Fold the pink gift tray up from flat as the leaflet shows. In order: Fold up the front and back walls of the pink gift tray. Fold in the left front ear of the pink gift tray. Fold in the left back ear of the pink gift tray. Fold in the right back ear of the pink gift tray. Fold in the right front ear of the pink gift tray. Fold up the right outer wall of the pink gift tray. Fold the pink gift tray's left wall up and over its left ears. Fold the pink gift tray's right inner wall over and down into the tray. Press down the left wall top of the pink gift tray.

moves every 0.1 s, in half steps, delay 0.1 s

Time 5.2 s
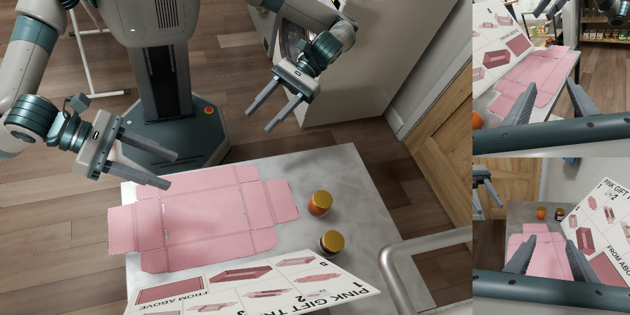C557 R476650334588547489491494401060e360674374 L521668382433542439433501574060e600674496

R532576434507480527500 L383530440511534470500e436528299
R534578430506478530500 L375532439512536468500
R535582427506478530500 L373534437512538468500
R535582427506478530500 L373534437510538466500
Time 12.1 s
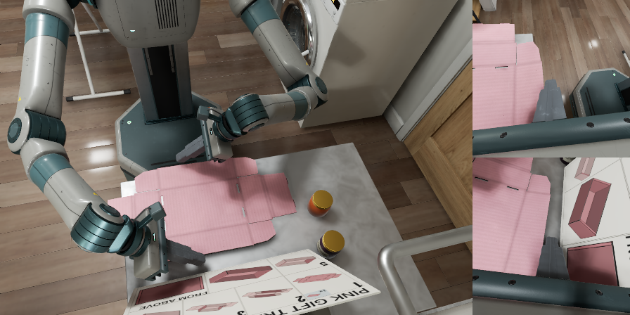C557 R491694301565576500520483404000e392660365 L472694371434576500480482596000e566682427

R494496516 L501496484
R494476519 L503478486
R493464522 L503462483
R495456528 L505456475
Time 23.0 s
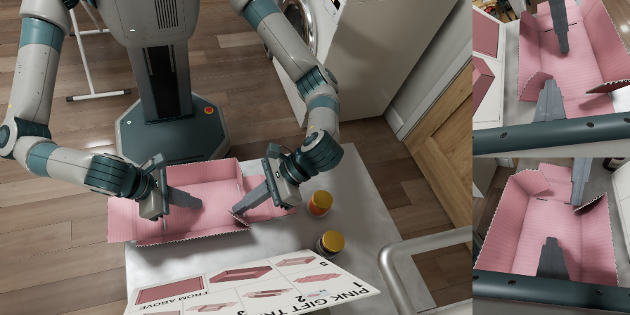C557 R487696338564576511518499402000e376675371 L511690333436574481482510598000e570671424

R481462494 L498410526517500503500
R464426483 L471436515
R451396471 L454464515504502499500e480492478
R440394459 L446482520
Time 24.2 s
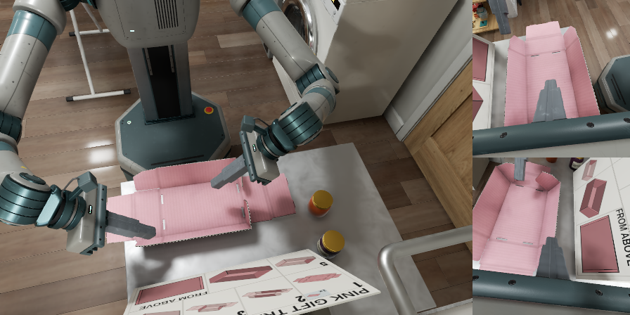C557 R463677309567574505518490402000e367659366 L497678343437577488482500598000e568666420

R469526438
hold
hold
R499500498497500499500
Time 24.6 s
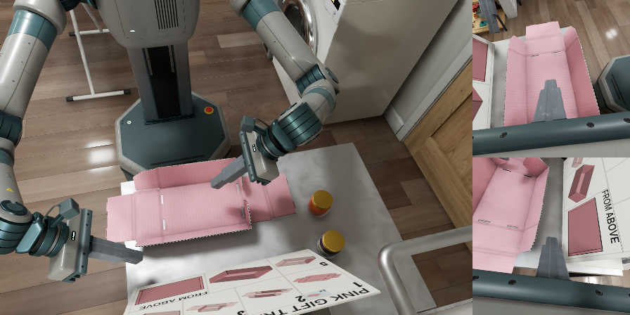C557 R458681299567574502518487402000e368658366 L497678343437577488482500598000e568667420

hold
hold
hold
R497514499 L471532503
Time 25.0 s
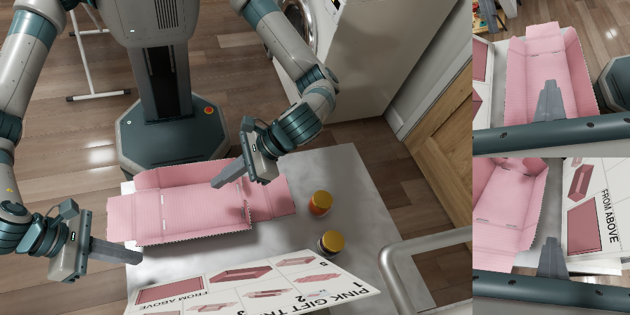C557 R458681299568574502518486403000e368658366 L497678343437577488482500598000e568667420

R496528501e511518502 L442566504
R494544509 L428592501
R495548521 L436594498
R494546526 L456580499
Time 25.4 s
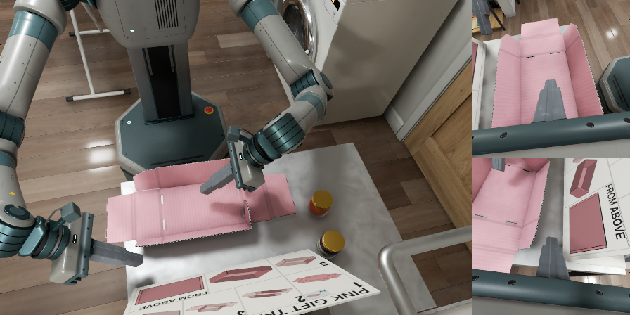C557 R457686299568574502518486403000e368660367 L489688343437577488482500598000e565671420

R494538531 L477562502
R494528548500498500500 L491538501
R495518569
R499508586
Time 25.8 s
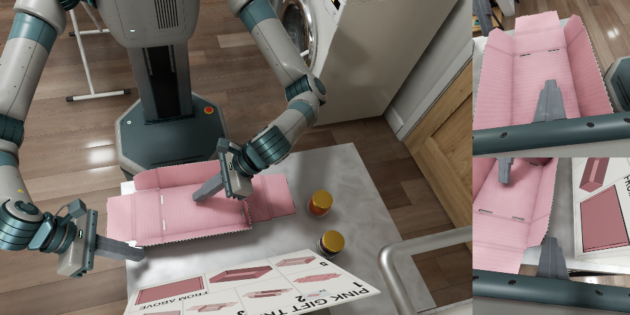C557 R456692305568574502518486403000e364666369 L485697343437576488482501598000e562677421

R506506593
R522506592
R538506583
R554506567
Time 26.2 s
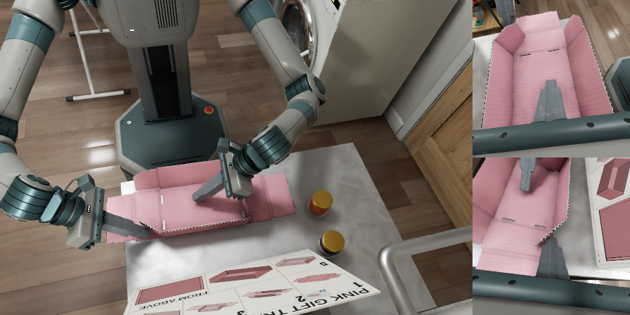C557 R457693319568574501518485403000e356672374 L485697343436576488482501598000e562677421

R565506548
R571506526
R571506504
R567506480
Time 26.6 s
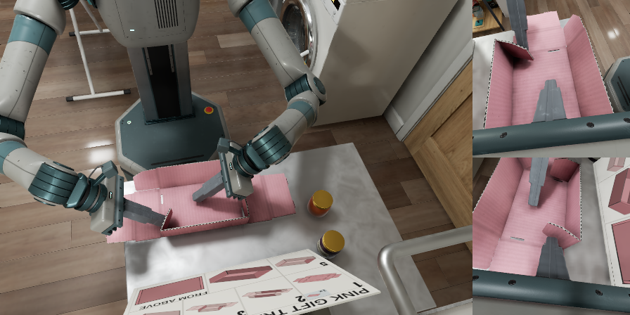C557 R467695326568574502518486403000e359675375 L485697343436576488482501598000e562677421

R554504465
R535502466
hold
hold
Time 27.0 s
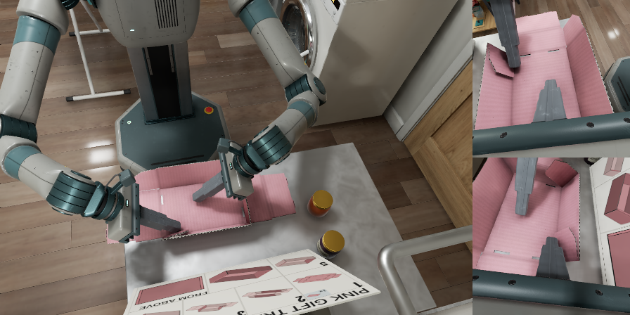C557 R475695322568574503519487403000e368674372 L485697343436576488482501598000e562677421

hold
hold
R499498503
R473484524503500501500e477508509
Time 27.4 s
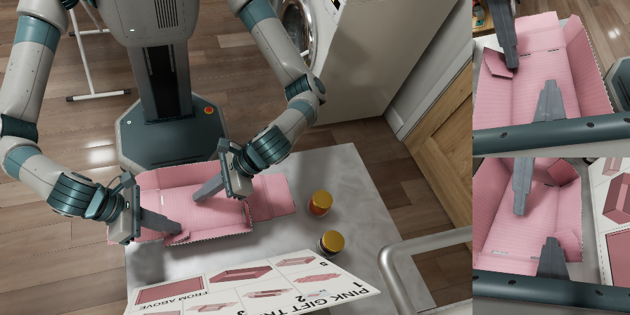C557 R475695321567574503519486403000e369673371 L485697342436576487482501598000e562677421

R441470545506500501500
R406456551508500502500
R385452545513500501500
R380450552517500503500
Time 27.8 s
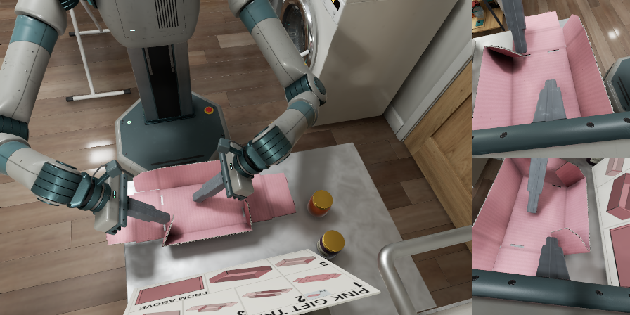C557 R466691327567574504518489402000e362674373 L485697342436576487482501598000e562677421

R384452568519500504500
R401462593519500504500
R421476618522498504500
R445494638525498505500
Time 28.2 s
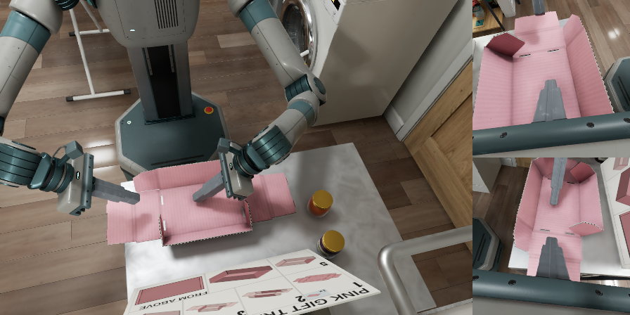C557 R449684338566574511517499402000e347671377 L485697342436576487482501598000e563677421

R464510644528498505500
R492540615523498506500
R515560570
R527558511508498502500
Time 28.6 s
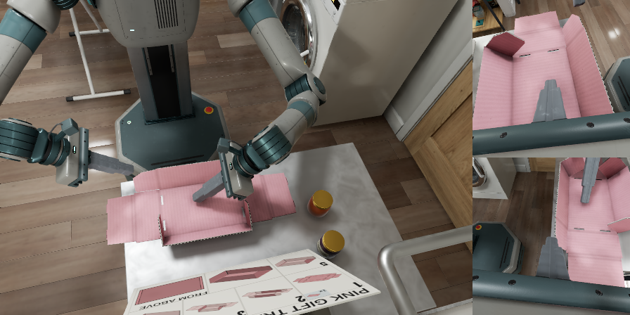C557 R443686358564574520518511402000e336673384 L485697342436576487482501598000e562677421

R530540459
R535518427
R540508417
R551506423
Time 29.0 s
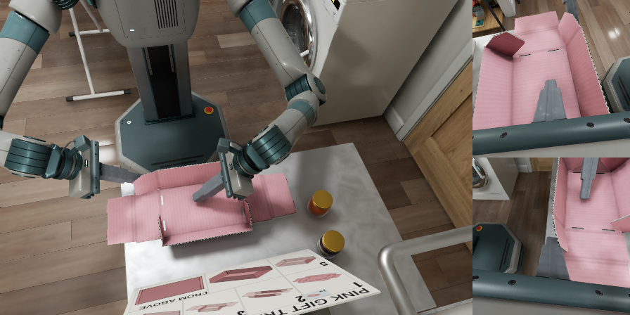C557 R448693352564573523519514403000e341677383 L485697342436576487482501598000e562677421

R562506435
R572506457
R577506478
R574506502
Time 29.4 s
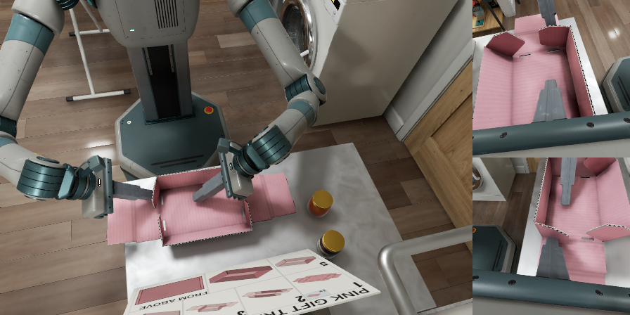C557 R458694342564574523519515403000e353675377 L485697342436576487482501598000e562677421

R569506523
R554506543
R537506557
R520502547
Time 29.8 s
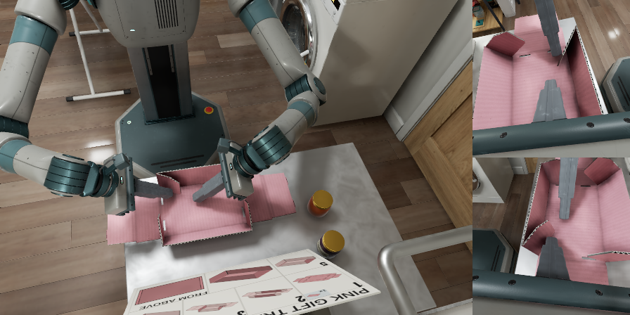C557 R469695346563574523518514403000e360676375 L485697342436576488482501598000e562677421

hold
hold
hold
hold
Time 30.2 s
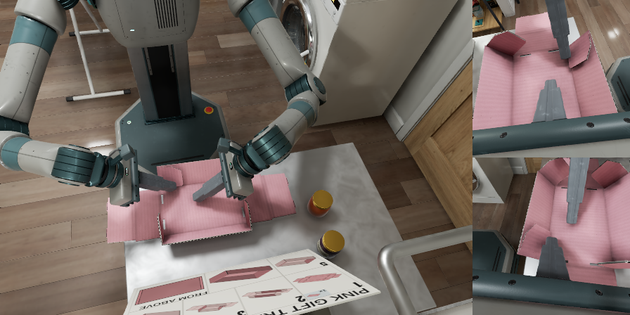C557 R470695350563574522518513402000e360678376 L485697343436576488482501598000e563677421

hold
hold
R503498501
R489480474496500498500e502494496
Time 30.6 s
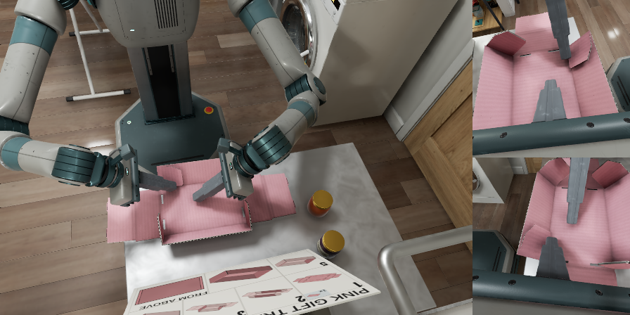C557 R470695350563574522518513403000e360678375 L485697343436576488482501598000e563677421

R474454445488500496500
R464422435481500496500
R465400446478502496500
R471404469482516498500
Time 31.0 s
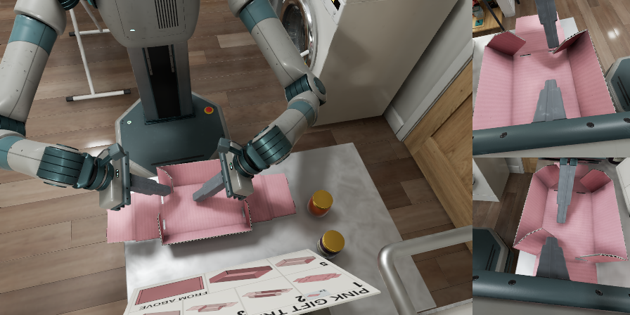C557 R466687343565574517518506402000e359675374 L485697343436576488482501598000e562677421

R476422487490532500500
R469450494497544502500
R457474494501548502500
R445490492502550503500
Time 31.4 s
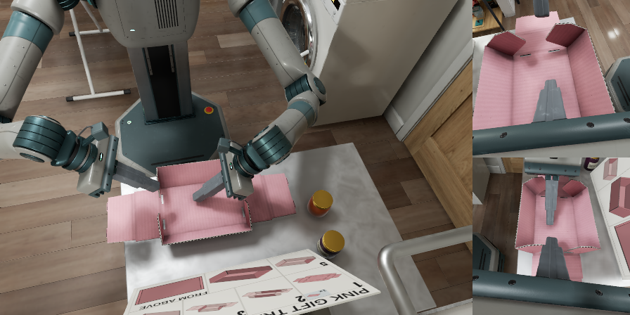C557 R462676340566575501502501400000e354668373 L485697343436576488482501598000e562677421

R440498491502550503500
R440498491502550503500
R442498489502550503500
R442500489502550503500
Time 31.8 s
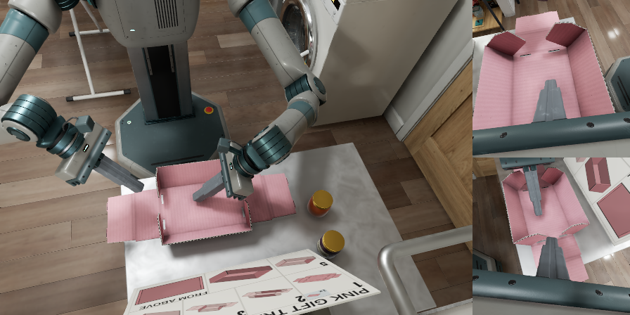C557 R453675338563576484474501404000e345668376 L485697343436576488482501598000e563677421

R442504489502550503500
R442508489501552502500
R442510489502552503500
R443510488502552503500
